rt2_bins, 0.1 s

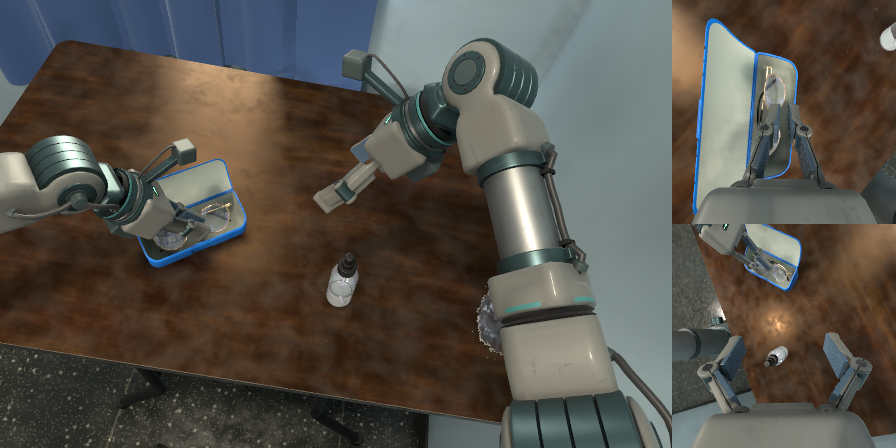R 568 -65 205, -7 54 -84, 97 -17 -19, 96. L 522 128 50, 38 -39 -84, -64 -76 7, 10. Camera 206 -113 681, 53 6 -85, 29 -95 11

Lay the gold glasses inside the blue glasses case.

0 128 128 128 128 128 128 0 128 129 132 128 128 128 228
